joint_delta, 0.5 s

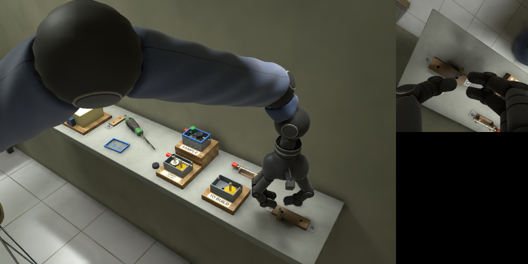R joints -19 126 -13 92 -53 32 -13, 598 -821 65, 0 0 -100, -48 88 0, 17, tips 0 -21 159, 15 19 160, -15 19 160. Torso joints 614. Base. Camera 0 -1021 758, 63 49 -60, 59 -81 -4

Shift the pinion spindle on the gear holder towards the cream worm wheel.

R480488506497510488503501t500500500i500501500m500500500 B500500500
